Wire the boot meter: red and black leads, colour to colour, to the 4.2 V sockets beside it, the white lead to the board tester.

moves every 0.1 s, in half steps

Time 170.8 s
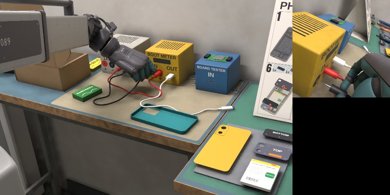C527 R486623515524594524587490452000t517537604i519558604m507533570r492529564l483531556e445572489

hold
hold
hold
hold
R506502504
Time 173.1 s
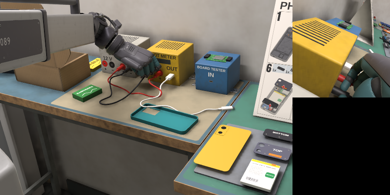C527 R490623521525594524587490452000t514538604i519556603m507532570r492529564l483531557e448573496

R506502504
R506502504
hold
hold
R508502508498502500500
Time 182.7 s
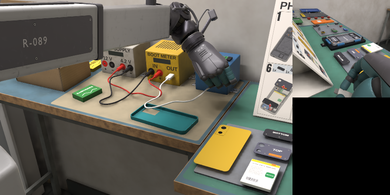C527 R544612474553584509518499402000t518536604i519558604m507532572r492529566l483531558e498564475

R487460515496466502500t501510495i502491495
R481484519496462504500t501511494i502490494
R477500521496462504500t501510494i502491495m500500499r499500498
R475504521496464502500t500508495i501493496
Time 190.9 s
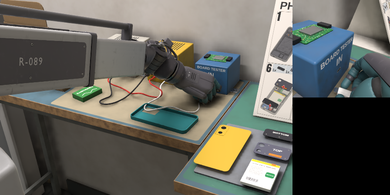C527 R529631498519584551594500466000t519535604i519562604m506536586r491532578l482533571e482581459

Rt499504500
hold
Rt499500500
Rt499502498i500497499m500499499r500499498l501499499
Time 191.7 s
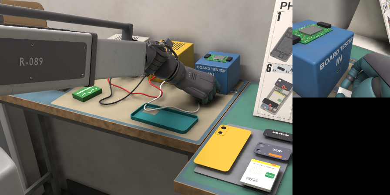C527 R529631498519584550594499466000t519537603i519560603m506534582r491531575l483532567e483581459

Rm500499496l501499496
Rt499506498m500499496r501499496l501499496
R502508502i500494498m500499496r501499496l501499496
R502500502m500499496r501499496l501500496
R502492502i501494497m500499496r500499496
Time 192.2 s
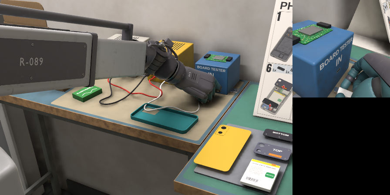C527 R529631498519584551594500466000t519537603i519560604m507532576r492530571l484530560e483581458

R500484502m500499496r500499496l500500498
R500480500t500505498i501496498m500500496r500499496l499500498
R502486500t500503499i500498499m500501498r500499496l499500500
Rm500501501r500500497l500500502
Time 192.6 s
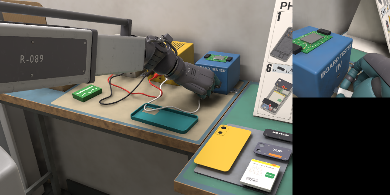C527 R529628498519584551594500466000t518537604i519560604m507532572r492529568l484531557e482578458

Rm500501503r500501499l500500504
Rm500500503r500501500
hold
Rm500500502l500501502
R502488496498502500500t500504498i501496498m500500501
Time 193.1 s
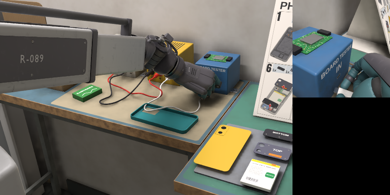C527 R529627498519584551594500466000t518537604i519560604m507533575r492530568l483531560e482578458

R503464488498508502500t500505497i501495497m500500498r500500497l501500500
R503440480496514504500m500500497r500500496l501500498
R505420474494518504500m500500497
R504422468492522504500m500500497r500500496l501500498
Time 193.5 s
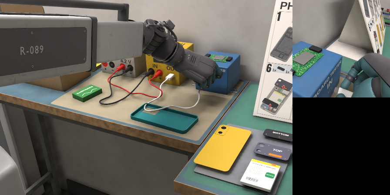C527 R530618495521585548591501459000t517537604i519560604m507533573r492530566l483531559e482567458

R500436460488528505500t501506497i501494497
R496462456488532507500t501507496i501493496
R492486458488534505500t501508496i501492496m500500499
R490500457486534505500t501509495i502491495r499500498
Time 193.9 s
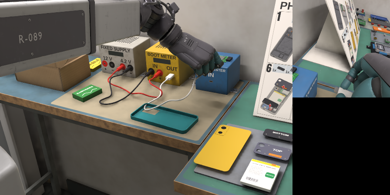C527 R529607485527590534579500438000t518537604i519560604m507533571r492529564l483531557e481557460

R492504458486534507500t501510494
R492512460486534507500i502491495
R490526461486534507500t501511494
R490548467488532507500
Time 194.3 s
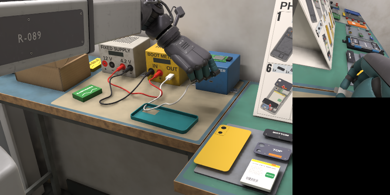C527 R527609475529594518562496421000t518538604i519559604m507533570r492529564l483531557e482558464

R491570477490526505500
R493576488492520504500
R494562496494514504500
R496540498496508502500t501509495i501492496m500500499
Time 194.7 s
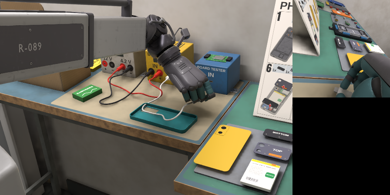C527 R525623471528596508549493413000t518538604i519559604m507533570r492529564l483531557e484571468

R498518498t500506497i500495498r500500498
R500504498t500505497i500496498
hold
Rt501505497
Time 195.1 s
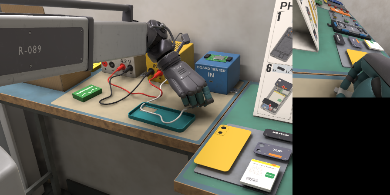C527 R524625471528596507548492412000t517538604i519560604m507533570r492529564l483531557e484573468

Rl500500501
R502504500500500504500
R500510502496500508500
R498516502493498510500
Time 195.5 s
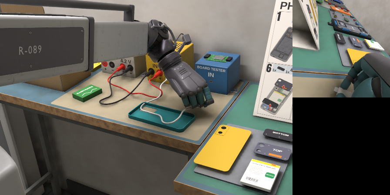C527 R524626471526596506548493413000t518537604i519560604m507533570r492529564l482531557e485573469

R496518502493498510500
R498516502496498508500
R498514502496498508500
R498510502496498508500
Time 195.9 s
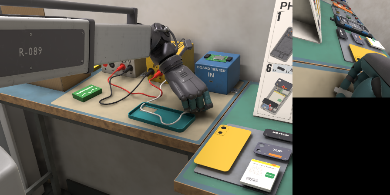C527 R523630471520598503550492414000t518537604i519560604m507533570r492529564l482531557e486575471

hold
hold
hold
Rt500502499i500498499r500500499
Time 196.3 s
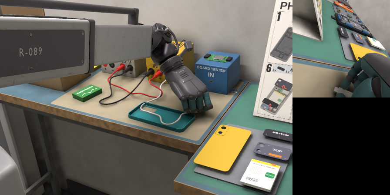C527 R523630471518598502550492414000t518537604i519560604m507533570r492529564l482531557e486576471

Rt500500499i500501500r500500501l500500501
Rt500499500r499500500l499500500
Rr500500499l500500499
Rt500499500i500501500r500500499l501500500
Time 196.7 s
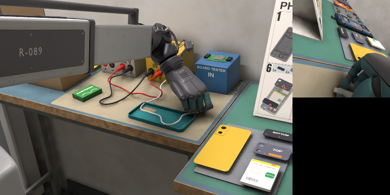C527 R523630472518598502550492414000t517536604i519561605m507533570r492529564l482530556e486576471

Rt501498500l501500500
Rt500495501i499504500
Rt500496501i499503500m500500503r500500502l500500502
Rt500497501m500501508r499501505l500501505
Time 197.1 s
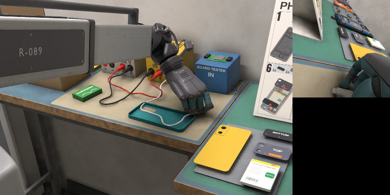C527 R523630471518598502550492414001t518532604i518565605m507533571r492529565l482530557e486576471

Rt500498499m500501508
R500502498502500500500m500501506r500500503
R496502496508498502500r500500502l500500502
R492500494510498503500m500501503r500501503l500500502
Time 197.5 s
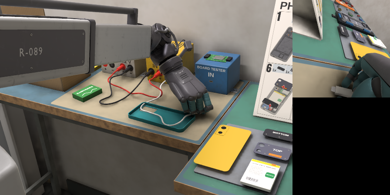C527 R522631471517598505551496414004t518531603i518565605m507533578r492530569l482531562e486575470

R490498493512498503500m500501503r500501503l500501502
R492500496510498503500t500500501m500501505r500501503l501500505
Rm500501503r500500505l500501505
Rm499501503r499500503l500501502
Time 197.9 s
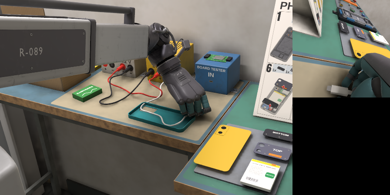C527 R520630470516598510552501415004t518531604i518565605m507535583r492531575l482532566e485574466

R502500500r499500502l500501502
Rr500500501l500500502
Rm500501502l500500501
Rm500501502r500500501l500500501
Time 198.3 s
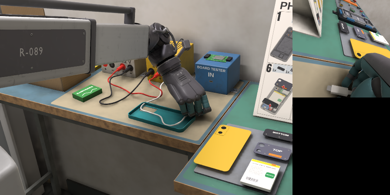C527 R521630470516598510552501415005t518531604i518565605m506535584r492531576l482532568e485574466

Rm500501502r500501501l500500503
R502502500500494500500i500499500m500501502
R502504500500482500500r500500501l500500502
R502506498500472500500
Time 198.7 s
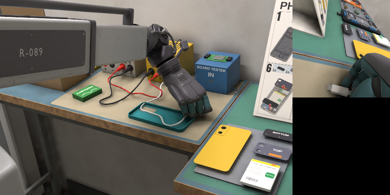C527 R521631470515598512559501419005t518531604i518565605m506536586r492531578l481532570e484574464

R504508498500468500500
R504508498500472500500t499500500
R502508498500484500500t498500500
Ri500501501
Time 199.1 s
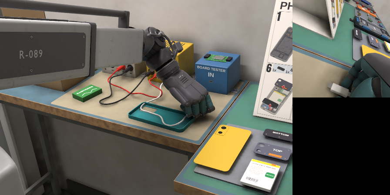C527 R521631470513598514571501430004t519531604i518563604m506536586r491531578l481532570e482574459

Rt497500500
Ri499502502
Rt498502501i500499501
Rt499504501i500496500
hold
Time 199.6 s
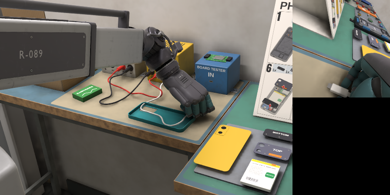C527 R521631470513598514571501430002t518532604i518562604m506536587r491531578l481532570e482574459

Rt500505500i501496499
Ri501496499
Ri501496499
Rt499500500i500499500
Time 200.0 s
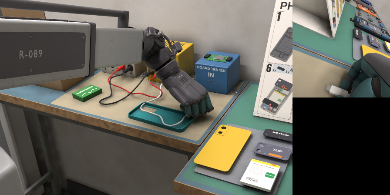C527 R520631470513598514571501430000t518534604i519558604m506536587r491531578l481532570e482574459

R504508498498500500500t500503498i500497498m500499498r500500498l501500499
Rt500507497i501494496m500498496r500499496l502499496
Rt500508497i501493496m500498496r500499496
R504502498m500498496r500499496l502500496
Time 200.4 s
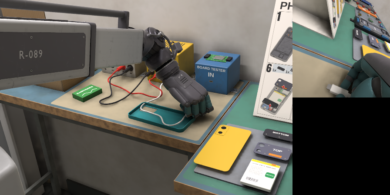C527 R521631470513598514571500430000t518535603i519558603m506535583r492530575l483531566e482574459

R504496498t500508497i502491495m500498496r500499496l502500496
R502490500m500499496r500499496l501500496
R502484500t500505497i501493496m500499496r500499496l501499496
R502486500t500502499i500496498m500499496r500499496l500499496
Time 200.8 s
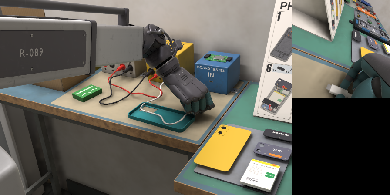C527 R521629470513598514571500430000t518536604i519558604m506533578r492529571l484531561e482572459

R502492500m500499496r500499496l500500497
Rt500502498m500499496r500499496
Ri501495497r500500497
Rm500500497
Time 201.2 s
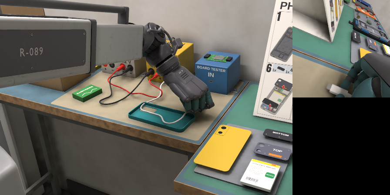C527 R521628470513598514571500430000t518536604i519559604m507532574r492528567l483531558e482571459

R502490502502498500500t500504497i502493496r500501498
R504468506506494498500t500505497i502492495m500501498r500500497
R509450517512488497500m500500498l501500499
R514450533518482495500r500500497
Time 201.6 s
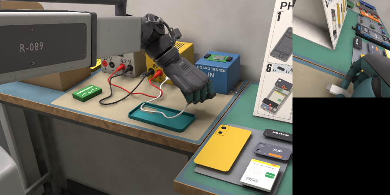C527 R522621473514597521575503434000t518536604i520558604m507532571r492528566l483531557e481566457

R520470545522480495500m500500498
R523500555522478495500t500506496i501492495
R523524555520482495500t500508495i501490494
R519534547514486495500t501509494i502488493
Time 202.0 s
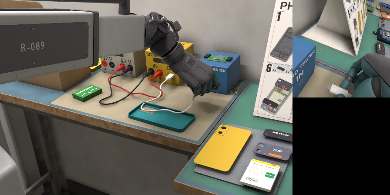C527 R526621485513592536584509446000t518536604i519558604m507533570r492529565l483531557e483565457

R514530531508492496500t501511493i502487492r499500498
R507516514504496498500t501512492i503486491
R502506502
Rt500508496i501491495
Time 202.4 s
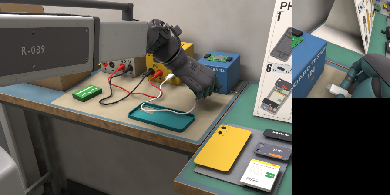C527 R527624488513591539586509449000t518536604i519558604m507533570r492528565l483531557e484569458

Rt500505497i501493496
R504500504502500502500
R509500513504500504500
R513500519504498506500
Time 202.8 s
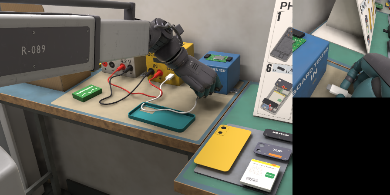C527 R529624489511591541585512449000t518536604i519558604m507533570r492528565l483531557e486569459

R511500519504498506500
R509500515
R506500506500500502500
R502500502500500502500
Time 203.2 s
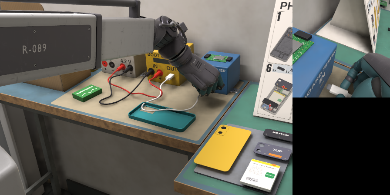C527 R530624492509591542585515450000t518536604i519558604m507533570r492528565l483531557e488569461

hold
hold
R504498502494504498500
R506496506488506497500
